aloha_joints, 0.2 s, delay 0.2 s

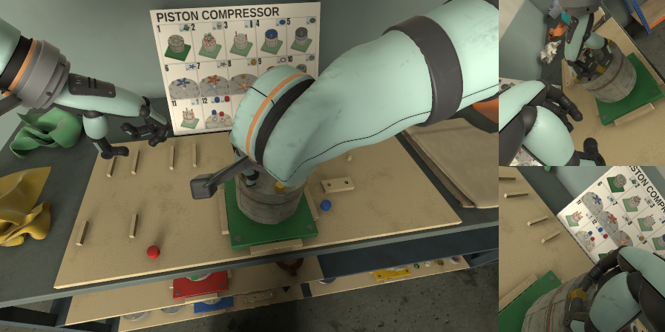R joints 134 49 -96 128 96 -78 122, 430 3 162, -1 1 -100, 96 26 -1, 3, tips 14 28 90, 15 50 91, 5 36 54. L joints 90 84 -48 127 131 -77 26, 426 145 223, 0 0 -100, -44 90 0, 15, tips 14 -20 91, 14 -58 91, 5 -37 62. Torso joints 154. Base. Head -1 37. Camera 206 0 459, 63 -1 -78, -2 -100 0
[1.576, 1.465, -0.831, 2.218, 2.278, -1.338, 0.459, 0.18, 0.014, -0.020, 0.091, 0.014, -0.058, 0.091, 0.005, -0.037, 0.062, 2.331, 0.852, -1.680, 2.239, 1.668, -1.367, 2.135, 0.03, 0.014, 0.028, 0.090, 0.015, 0.050, 0.091, 0.005, 0.036, 0.054, 0.154, 0.000, 0.000, 0.000, -0.017, 0.646]

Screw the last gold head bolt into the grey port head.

[1.578, 1.462, -0.832, 2.217, 2.276, -1.339, 0.461, 0.18, 0.014, -0.020, 0.091, 0.014, -0.058, 0.091, 0.005, -0.037, 0.062, 2.214, 0.936, -1.595, 2.243, 1.597, -1.231, 1.752, 0.07, 0.014, 0.025, 0.090, 0.015, 0.052, 0.091, 0.005, 0.036, 0.055, 0.154, 0.000, 0.000, 0.000, -0.017, 0.645]
